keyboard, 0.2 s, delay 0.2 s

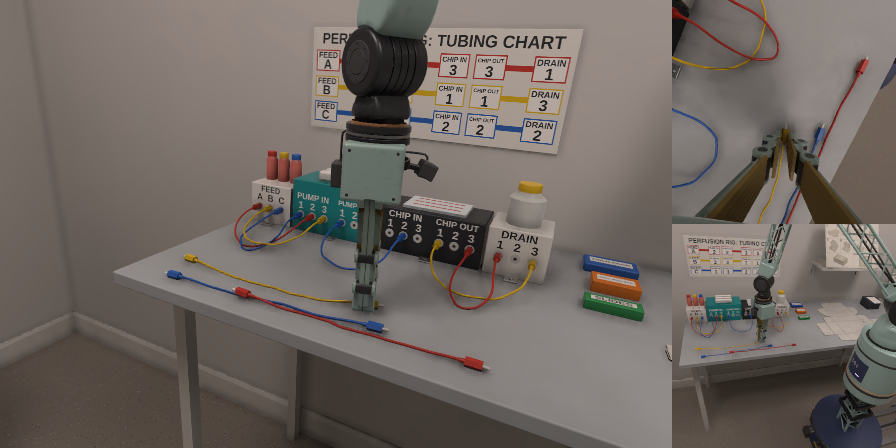R 62 320 615, 0 100 0, -16 0 -99, 11. Base. Camera 343, 2 32 95, 100 -6 0

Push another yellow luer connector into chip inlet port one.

> d7 r14 w33 q12 x11
